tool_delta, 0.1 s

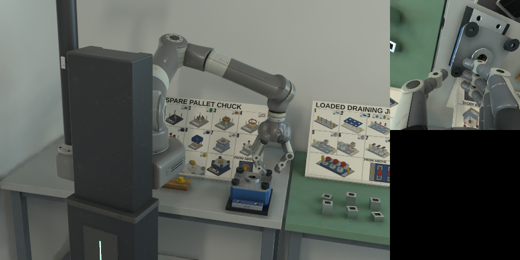R 284 715 1630, -4 100 0, -100 -4 -2, 33, tips 0 -29 176, 30 26 177, 0 28 178, -30 26 177. Base. Camera 1575, 1 34 94, 100 -3 0

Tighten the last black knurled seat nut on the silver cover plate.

R499501500500502445501t500500500i500501500m500500500r500501501 B500500500
